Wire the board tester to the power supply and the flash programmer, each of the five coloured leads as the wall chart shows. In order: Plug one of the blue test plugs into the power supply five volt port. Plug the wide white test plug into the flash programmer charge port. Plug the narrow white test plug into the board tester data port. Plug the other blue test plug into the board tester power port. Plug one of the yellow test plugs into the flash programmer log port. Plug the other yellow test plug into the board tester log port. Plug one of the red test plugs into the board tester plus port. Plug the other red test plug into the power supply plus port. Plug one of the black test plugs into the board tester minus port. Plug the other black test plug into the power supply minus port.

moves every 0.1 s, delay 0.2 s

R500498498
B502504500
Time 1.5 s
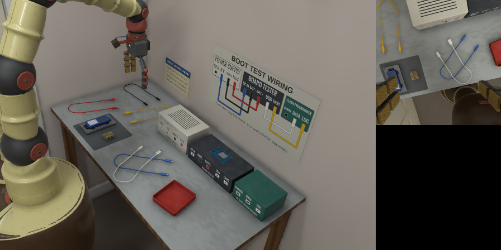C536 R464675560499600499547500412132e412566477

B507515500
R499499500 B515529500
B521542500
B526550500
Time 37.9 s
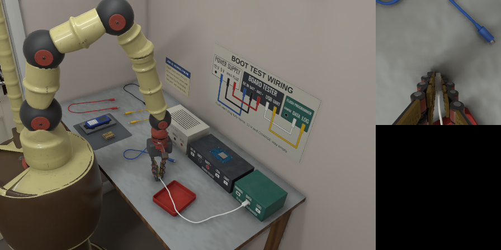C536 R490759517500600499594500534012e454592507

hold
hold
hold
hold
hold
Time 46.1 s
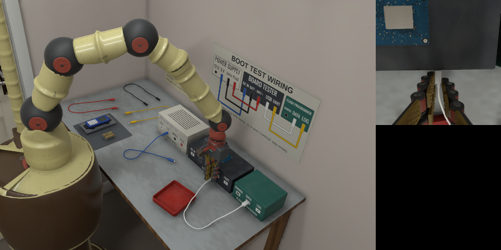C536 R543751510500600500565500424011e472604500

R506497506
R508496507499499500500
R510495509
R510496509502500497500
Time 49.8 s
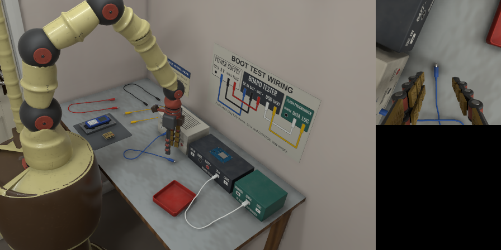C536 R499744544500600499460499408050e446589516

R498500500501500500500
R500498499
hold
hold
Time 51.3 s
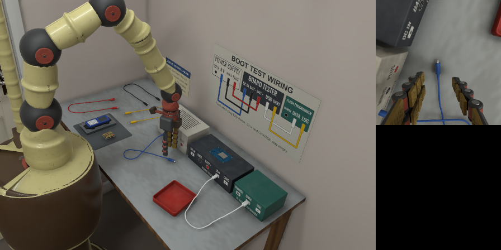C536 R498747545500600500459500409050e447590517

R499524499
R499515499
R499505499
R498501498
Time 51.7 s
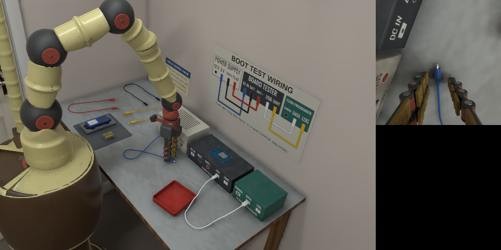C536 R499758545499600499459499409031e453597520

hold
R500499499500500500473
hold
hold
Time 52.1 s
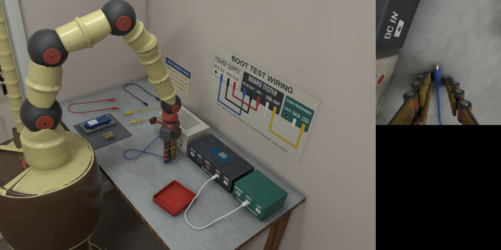C536 R498759545500600500459500409027e454598521

hold
hold
hold
hold
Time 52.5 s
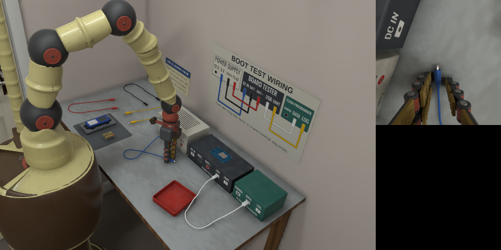C536 R499760545500600500459500409023e454598521

hold
hold
hold
hold
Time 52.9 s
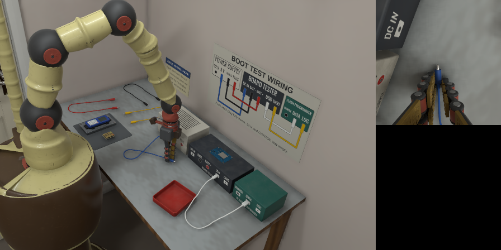C536 R499760545500600500459500409011e454598521

hold
R499490499
R499481500501499500500
R498468505501492500500
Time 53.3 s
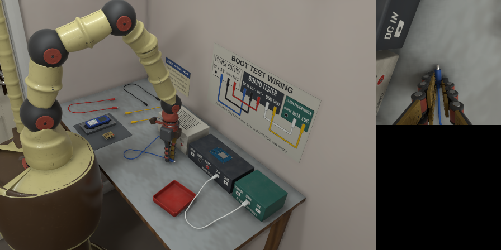C536 R499759545500600500459500409010e454598521

R497461509500483500500
R498456509499471500500
R501458504499463500500
R510466492500458500500
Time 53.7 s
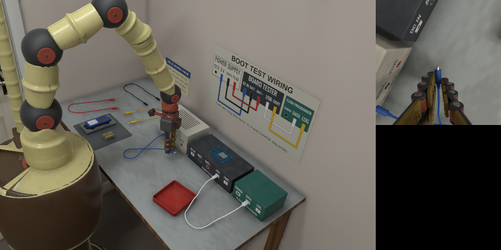C536 R498747547501600500474500403010e447591518

R518479479499457501500
R525499472499458501500
R527515474499460500500
R525528483500469499500
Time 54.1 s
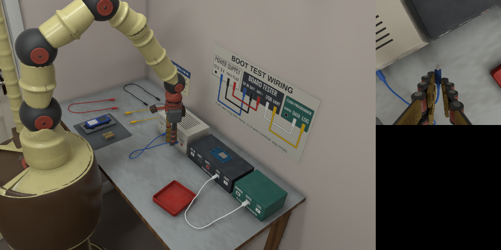C536 R502736543500600500531500405010e442585514

R522533492500481499500
R517529499499491499500
R512519503
R506508503
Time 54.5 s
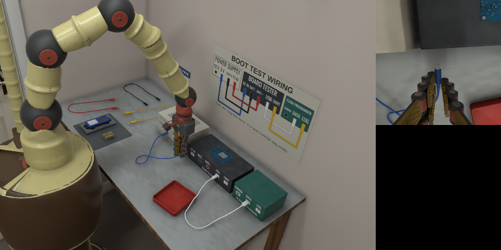C536 R512747537499600501563501422010e453592513

hold
hold
hold
hold
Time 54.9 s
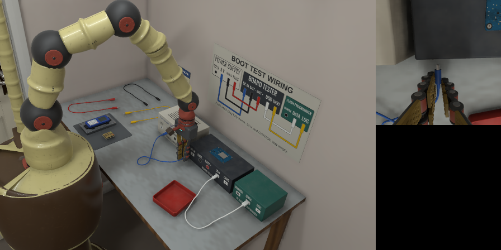C536 R515751538500600500564500423010e458596515

R503498502
R506498504
R508498506
R507498505
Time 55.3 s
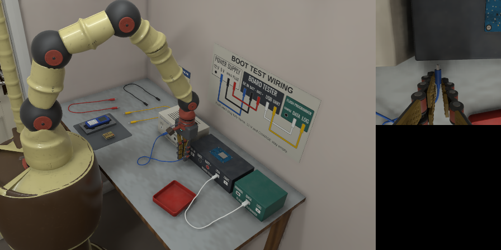C536 R515751539500600500564500423010e458596515

R507498505
R507497506
R510495507500500500500
R510494507500500500500
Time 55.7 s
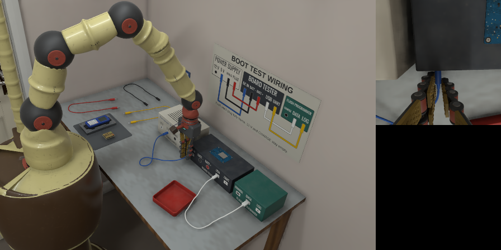C536 R518751541499600499564500423010e459598516

R510495507502500498500
R508496505504500495500
R504497502
R502496499501500497500
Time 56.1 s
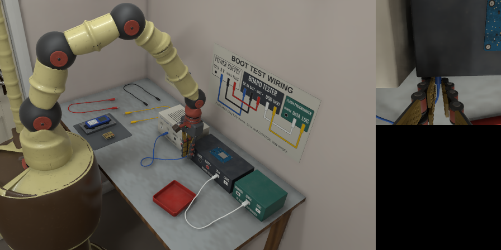C536 R519751542497600499564501423010e461599517

R500496498
R499497498500500500500
R499497497
hold
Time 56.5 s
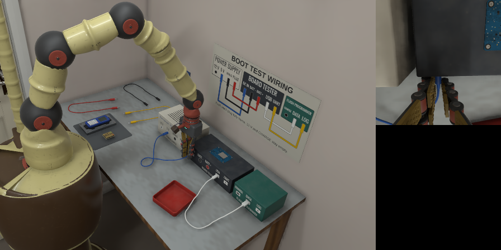C536 R519751542500600500565500424010e460598517

hold
R499497498500500499515
hold
hold
R499497498500501500500
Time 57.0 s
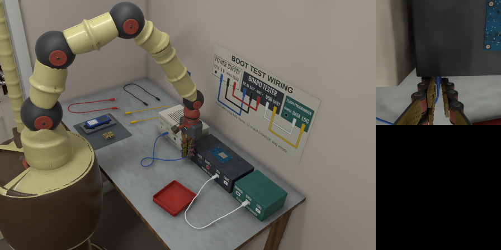C536 R519751542500600500565500424010e460598516

hold
hold
hold
hold
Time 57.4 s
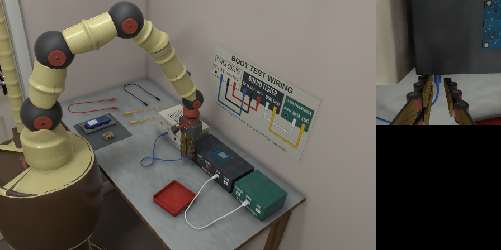C536 R519751542500600500564500423025e460598516

R498494498
R497486497
R489477496500499500500
R475470493500496500500
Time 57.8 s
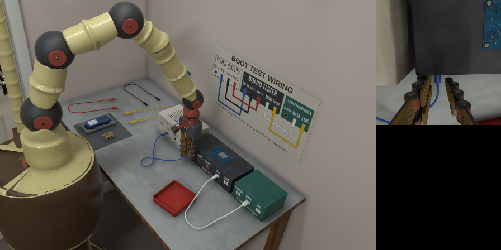C536 R519750542500600500564500423025e459598516

R462469498500488500525
R455472508500476500500
R457481521499466501500
R464490531499460501500
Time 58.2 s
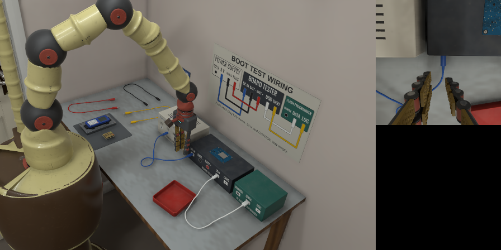C536 R511740540501600501569500428025e449589513

R470497536499457501500
R472500536500456501500
R473499535500455501500
R473498535500456501500
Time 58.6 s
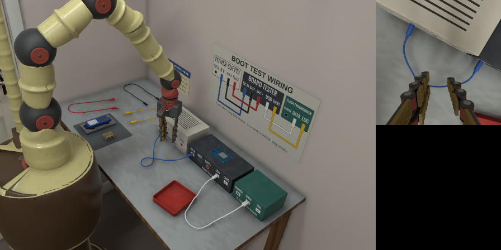C536 R496735552501600500596499471036e440584517

R473498535501456500500
R472499535501456500500
R472499535501456500500
R473498536500456501500
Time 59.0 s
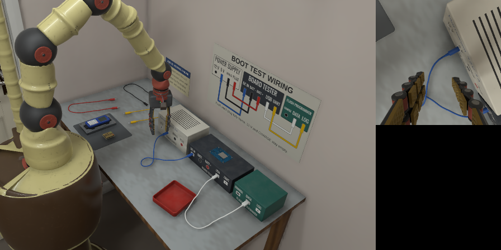C536 R486735566500600499595500532050e435584523

R473499535500457501500
R473499535501457501500
R473499535501457500500
R473498535501456500500
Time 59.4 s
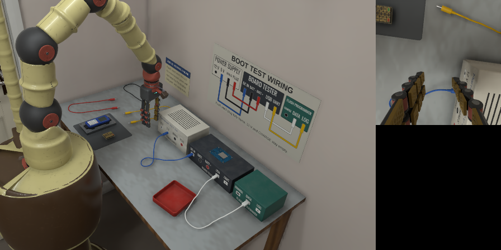C536 R475735581500600499559501581050e431585530

R472499535500456500500
R472500536500457501500
R473507535501461501500
R476517532501468501500
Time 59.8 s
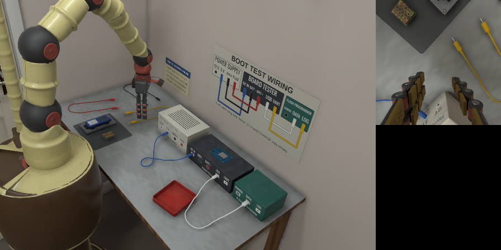C536 R465735596501600499502501600050e426587538

R482523523501478500500
R490523512501488500500
R496516503
hold
